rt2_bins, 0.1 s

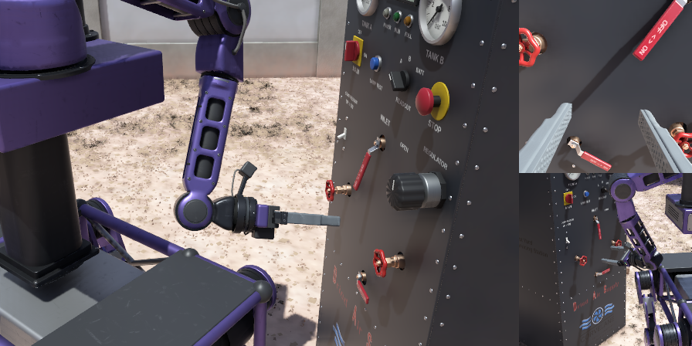R 284 370 574, 71 69 -15, 67 -59 45, 72. Camera 653 -389 1056, -51 75 -42, 82 57 3

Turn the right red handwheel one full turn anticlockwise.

0 134 121 128 153 158 122 26
